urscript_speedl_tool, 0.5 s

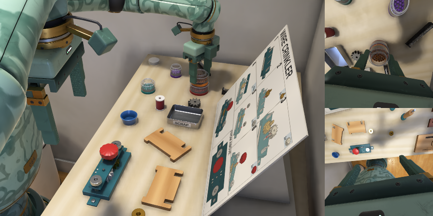R -155 326 433, 0 100 0, -15 0 -99, 110. L 106 566 920, 0 100 0, 72 0 70, 52. Base. Camera 622, -1 60 80, 100 2 0

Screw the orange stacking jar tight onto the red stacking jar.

speedl(in_tool([0.000, 0.000, 0.000, 0.00, 0.00, 0.00]), a=5) # right
rq_move(0) # right
speedl(in_tool([0.000, 0.000, 0.001, 0.00, 0.00, 0.00]), a=5) # left
rq_move(104) # left
set_base([0.000, 0.000, 0.000])
